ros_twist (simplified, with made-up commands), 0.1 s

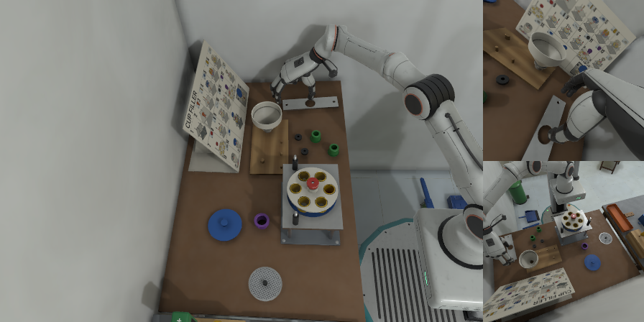R 580 -576 48, 0 0 -100, 100 8 0, 104, tips 21 3 177, 34 129 178, 9 129 178, -14 57 94, -30 55 84. Base. Camera 596 445 1173, 13 -53 -84, -99 -8 -10

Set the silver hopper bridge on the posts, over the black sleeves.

twist: {linear: {x: -0.004, y: 0.010, z: -0.012}, angular: {x: 0.00, y: 0.00, z: 0.00}}
gripper: {position: 0.104}
thumb: {thumb_x: 0.000, thumb_y: 0.000, thumb_z: 0.000}
index: {index_x: 0.000, index_y: 0.000, index_z: 0.000}
middle: {middle_x: 0.000, middle_y: 0.000, middle_z: 0.000}
ring: {ring_x: 0.000, ring_y: 0.000, ring_z: 0.000}
little: {little_x: 0.000, little_y: 0.000, little_z: 0.000}
cmd_vel: {linear: {x: 0.000, y: 0.000}, angular: {z: 0.00}}
